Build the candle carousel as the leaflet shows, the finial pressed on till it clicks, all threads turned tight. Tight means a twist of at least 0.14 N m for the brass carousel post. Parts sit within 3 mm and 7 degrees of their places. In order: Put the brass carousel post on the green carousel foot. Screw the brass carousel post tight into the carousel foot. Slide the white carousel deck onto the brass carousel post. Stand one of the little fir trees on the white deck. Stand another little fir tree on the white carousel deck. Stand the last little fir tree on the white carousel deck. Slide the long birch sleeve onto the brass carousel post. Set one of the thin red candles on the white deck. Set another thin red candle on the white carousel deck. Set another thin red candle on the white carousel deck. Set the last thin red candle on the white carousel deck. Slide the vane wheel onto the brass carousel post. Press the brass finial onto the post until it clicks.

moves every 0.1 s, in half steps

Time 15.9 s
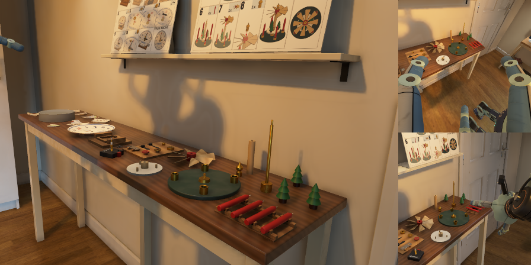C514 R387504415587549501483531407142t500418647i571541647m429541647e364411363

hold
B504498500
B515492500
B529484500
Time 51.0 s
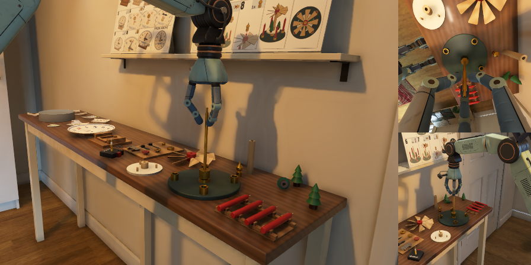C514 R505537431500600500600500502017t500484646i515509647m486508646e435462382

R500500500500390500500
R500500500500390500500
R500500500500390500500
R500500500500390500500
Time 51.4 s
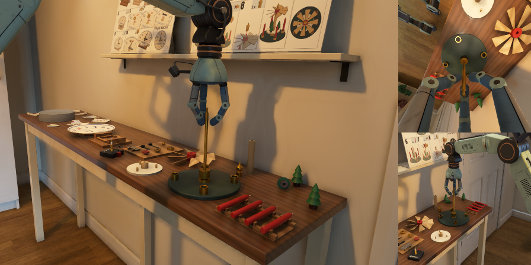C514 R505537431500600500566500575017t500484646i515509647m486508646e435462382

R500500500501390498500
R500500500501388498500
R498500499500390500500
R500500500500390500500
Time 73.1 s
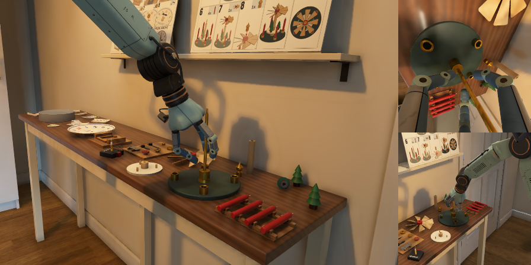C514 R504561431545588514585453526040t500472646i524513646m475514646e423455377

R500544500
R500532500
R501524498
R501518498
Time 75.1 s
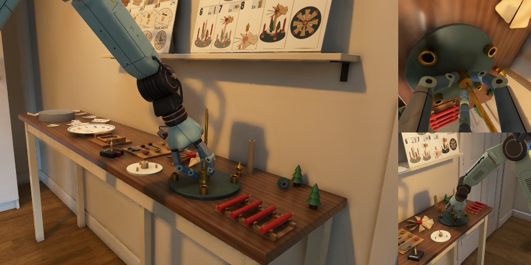C514 R504571431545588514585453526024t500481646i517510646m481511647e427458380

Rt500516491i477486486m525486485
Rt500516492
Ri477487486m524487485
Rt500516492i477487485m525486485
Ri476487485
Ri476487484m526486484
R500498500501504498500t500517491i475486483m526485483
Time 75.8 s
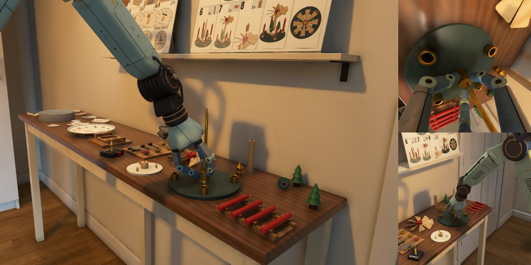C514 R504571431545588513585453525023t500482645i517509646m482511646e428458381

R499498502501514498500t500518491i474486483m527485483
R499498502500522500500
R499498504500528500500
R499500504500532500500
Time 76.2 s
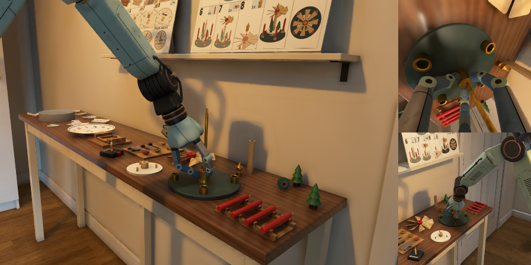C514 R504571431546588505588453510023t500482645i517509646m482511646e428459382

R499500504501534498500t500519490i472486481m529484481
R499498504501534498500t500520489i471485479m530483479
R499500504500534500500i470484478m531482478
R499500504500534500500
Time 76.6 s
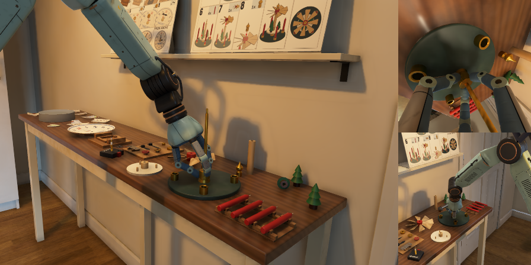C514 R504571431546588493587453487022t500483645i516510646m482511646e429461386

R499498502501532498500
R499500502499532497500
R499500504498534499500
R501500504500534500500
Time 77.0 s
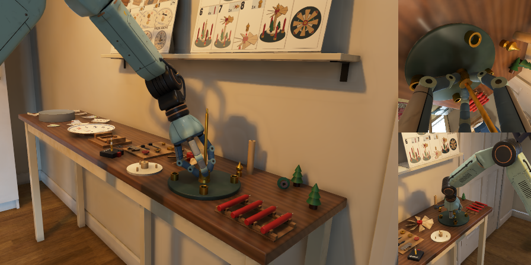C514 R505571431543588482581453466022t500483645i516510646m482511646e431464390

R499500502500532500500
R499500502500530500500
R499500502498526499500
R499500502498518499500
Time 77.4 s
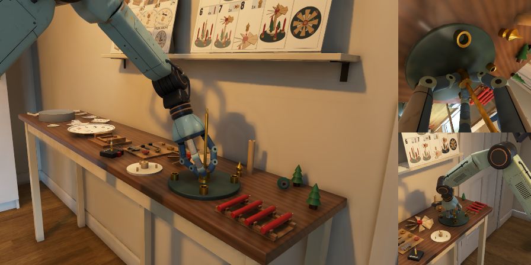C514 R505571432539588473572453450022t500483645i517509646m483512646e434467394

hold
hold
R499500502501508498500
R499500502500514500500i469485478
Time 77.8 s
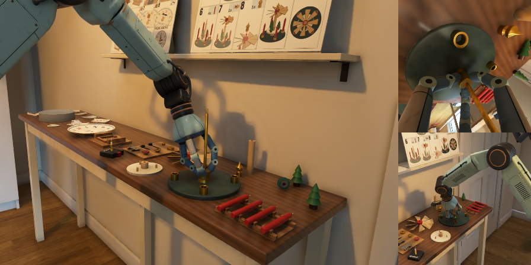C514 R505571432537588471569453445022t500483645i517509646m483512646e434468395

R499500502500520500500
R499500502498524499500
R499500502498522499500
R499500502500518500500i468487478
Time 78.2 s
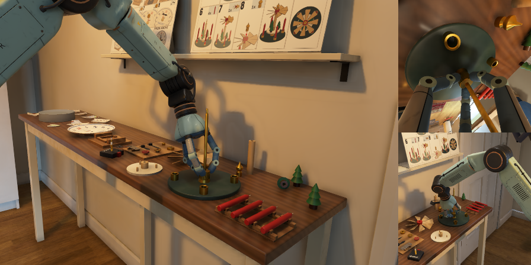C514 R505571432532588465560453435022t500483645i517509646m483513646e436471397

R499500502500510500500
R500500500498504499500
hold
hold
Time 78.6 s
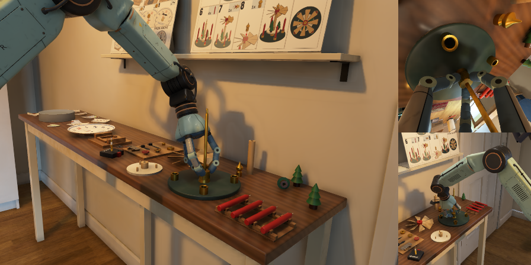C514 R505571432531588464558453434022t500483645i517509646m483513646e437472398

R499500502500508500500t500519490i468488478m529479477
R499500502500516500500
R500500500498520499500
R500500500498518499500
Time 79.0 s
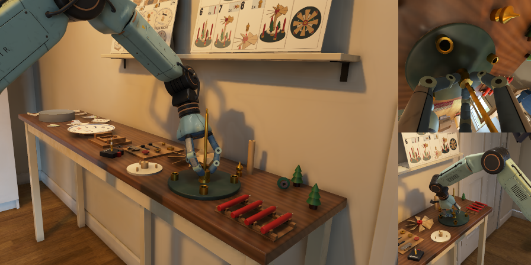C514 R505571432527588461551453428022t500483645i517509646m483513646e438474399

R500500500500512500500
hold
Ri467489478m529478477
hold
Rt500514493i473491485m523483485
Rt500505498i490497496m508494496
Rt500499500i501500500m499501500
R500500500t500497500i502501500m498502500
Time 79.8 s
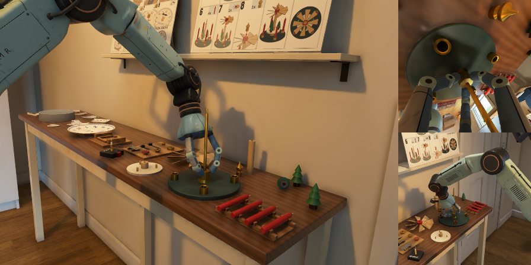C514 R505570432526588461549453426025t500482645i519509646m482513647e439475399

Rt500495500i503502500m496502500
Rt500493501i504504500m495501500
Rt500494501i504504500m496500500
Rt500496501
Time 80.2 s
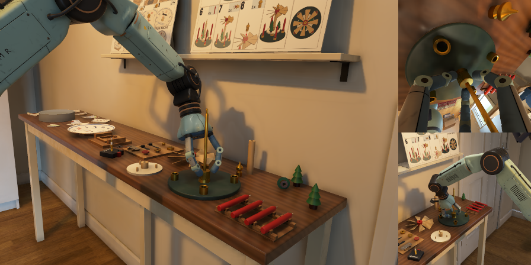C514 R505571432526588460548453426036t500475646i523513646m477515647e439475399

Rm499499500
hold
hold
R496484505
R489466513
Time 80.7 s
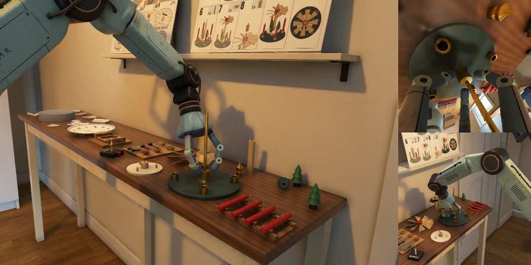C514 R504568433526588460548453426039t500473646i524514646m476514647e438474399

R478454522499494502500
R463454530501486504500
R440468537503474509500
R417484540506462513500
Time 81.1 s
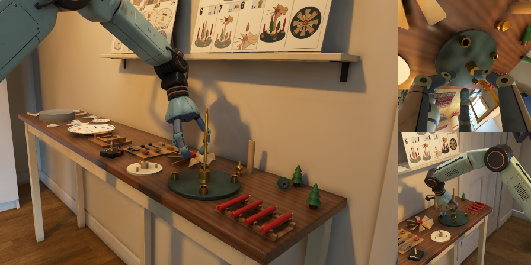C514 R494560440527590466561456434039t500473646i524514646m476514647e433470398

R405496540506456515500
R401500539508452515500
R399498539510452514500
R399494539510452514500
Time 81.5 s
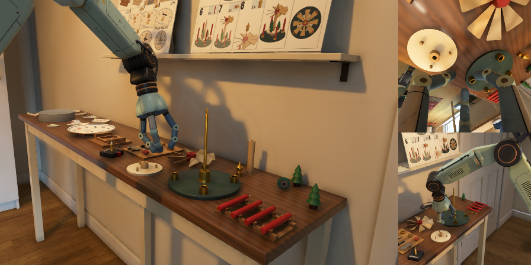C514 R472560449528594481585467458039t500473646i524514646m476514647e422462393

R406496537508454513500
R415500533509458511500
R437508526508468509500
R462514515506478506500
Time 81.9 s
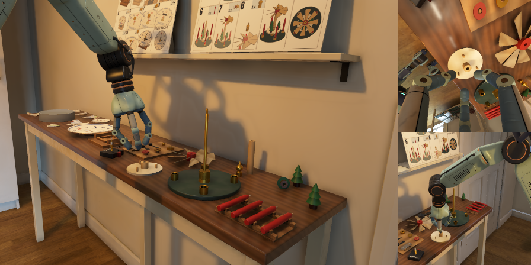C514 R456561456525597494595475482039t500473646i524514646m476514647e416457389

R487522506503488503500
R504524501
R507518498
R504510499
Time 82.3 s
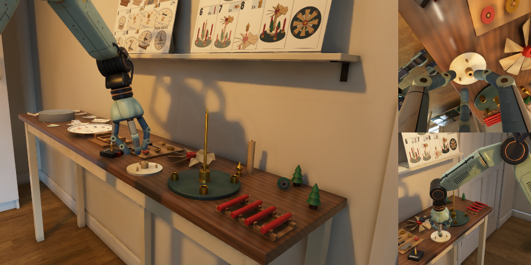C514 R456565456524597496596476486039t500473646i524514646m476514647e417458390

hold
hold
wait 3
R509510499t500504501i496498501m504497500
R518520497
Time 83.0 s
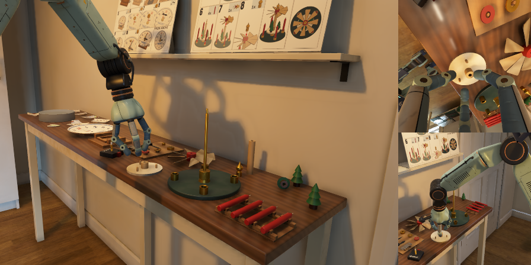C514 R457566456524597496596476485037t500474646i524514646m477513647e417459391

R522528497502498501500i496498500m503498500
R524534497t500506498i493496497m508496497
R518530495501500498500t500501500i499499500m501500500
R511520497t500499500
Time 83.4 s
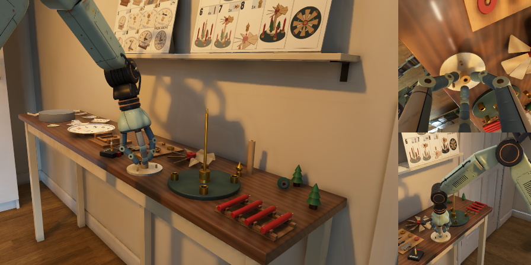C514 R461573455524597496596476486024t500479646i518510646m483510645e420461393

R504510499i502501501
R502504501
hold
Rm499500500
Rt500505500i496498500m504497500
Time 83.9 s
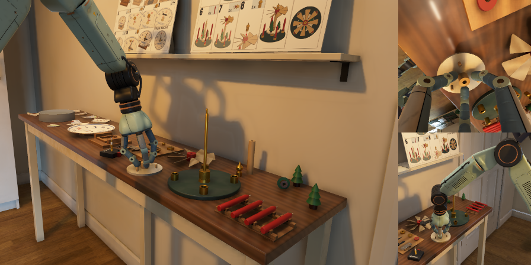C514 R462574455525597497596475486029t500477647i520511647m481511647e420461394

hold
Rt500505500i496497500m505497500
Rt500505500i495497500m505497500
Rt500501500m501500500
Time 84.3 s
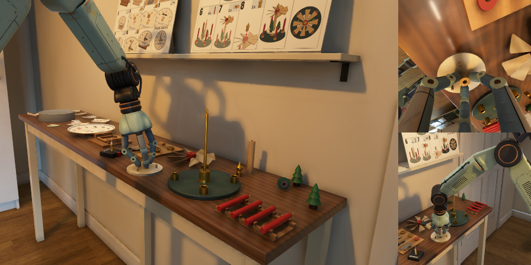C514 R462574455525597497596475486019t500482647i516509647m485509647e420461394

Rt500502499i498499499m503499499
Rt500505497i494497496m507496496
hold
hold
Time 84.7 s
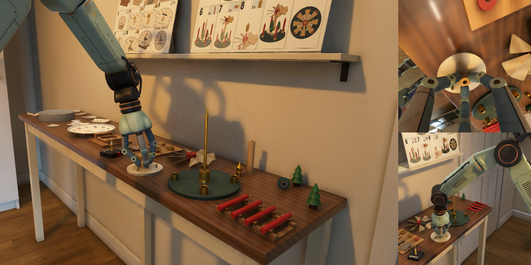C514 R462574455525597497596475486017t500483646i515508646m486508647e420461394

Rm506496497
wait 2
R496486501
R494470500
R505452497498504499500
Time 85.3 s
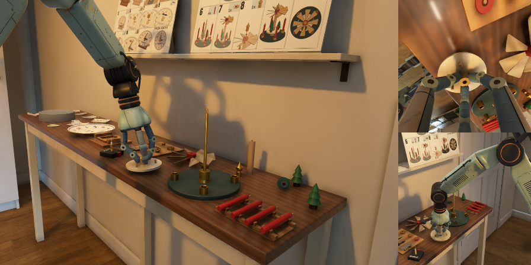C514 R461570455525597496596475485017t500483646i514508646m486508647e419460392

R523438495499506497500
R541426490499508497500
R551420485497510497500
R556420483497510497500t500506498i494496498m507495497
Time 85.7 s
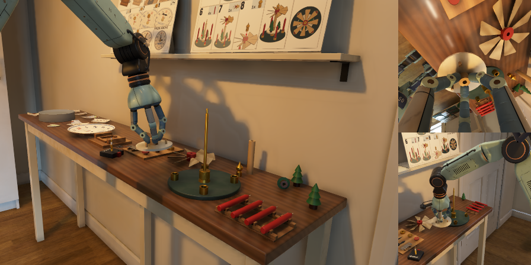C514 R471553452526596493594473480017t500483646i514508646m486508647e419457387

R558420483497510497500i494496497m508495496
R558420483497510495500t500507497i493495496m509494495
R557420481497510495500
R557418481499512496500i493496497m508495496
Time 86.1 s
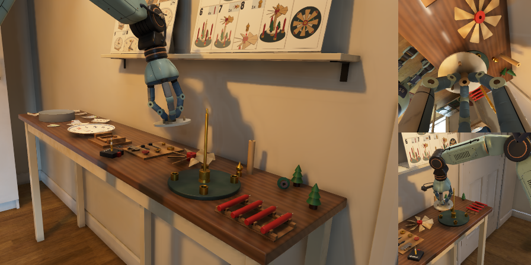C514 R483535448528595490591470473017t500483647i514508646m486508646e420456384

R557420479499512497500
R558428471500512500500
R561434461501514503500
R562450451503516505500
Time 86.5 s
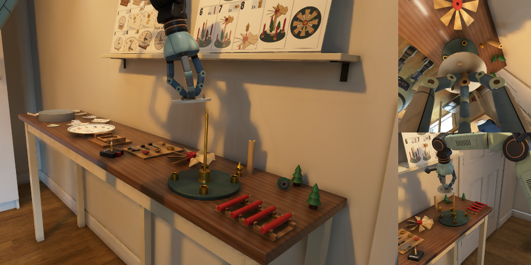C514 R496520441526596488588472463017t500483646i515508646m486508646e423457383

R560472446504516506500
R548492455504514506500
R532506466503510505500
R516516482
